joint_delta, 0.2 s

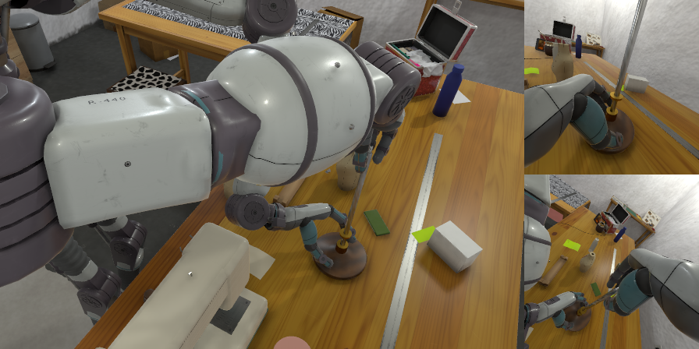R joints 112 34 -107 92 107 -43 -16, 739 -3 1113, 2 -1 -100, 39 92 0, 22, tips 21 37 153, 30 79 155, 6 79 155. L joints 90 12 -130 91 16 -87 -172, 734 -7 818, 68 -25 -69, -48 -86 -16, 65, tips 21 -15 153, 30 -100 155, 6 -100 154. Torso joints 544. Base. Camera 657 -584 1602, -14 70 -70, 97 23 3

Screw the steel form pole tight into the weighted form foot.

R442485579431601393254500t500499500m500500500 L498502501497500507502499t498499500i500500500m498501500 B500500500
